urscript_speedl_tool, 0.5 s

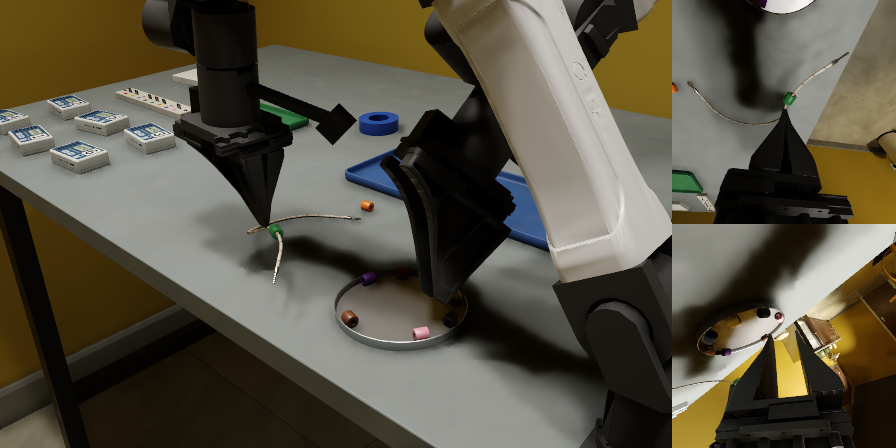R 72 310 497, -60 68 -41, 23 -34 -91, 29. L -86 296 620, -5 100 3, -73 -2 -69, 0. Camera 358, -2 45 89, 100 5 0

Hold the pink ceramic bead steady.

speedl(in_tool([0.000, 0.000, 0.000, 0.00, 0.00, 0.00]), a=5) # right
rq_move(157) # right
speedl(in_tool([0.000, 0.000, 0.000, 0.00, 0.00, 0.00]), a=5) # left
rq_move(255) # left
